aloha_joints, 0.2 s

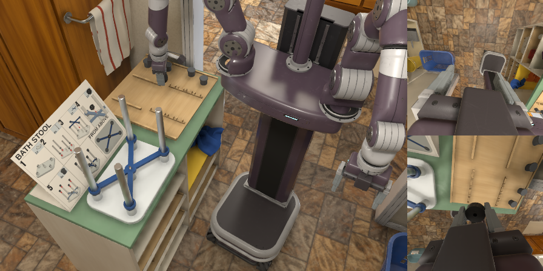R joints 75 23 32 117 -53 9 39, 107 -481 1054, -11 -8 -99, -88 -46 13, 43. L joints 25 -4 30 111 -3 40 -22, 342 325 1222, 4 5 -100, 1 -100 -5, 94. Torso joints 906. Base. Camera 961 235 2051, -54 -33 -78, -53 85 1
[0.429, -0.074, 0.516, 1.935, -0.049, 0.704, -0.380, 1.00, 1.317, 0.398, 0.559, 2.043, -0.926, 0.159, 0.682, 0.46, 0.906, 0.000, 0.000, 0.000]

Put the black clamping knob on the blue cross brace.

[0.429, -0.074, 0.516, 1.935, -0.048, 0.705, -0.381, 1.00, 1.210, 0.482, 0.391, 2.145, -0.941, 0.154, 0.419, 0.35, 0.906, 0.000, 0.000, 0.000]
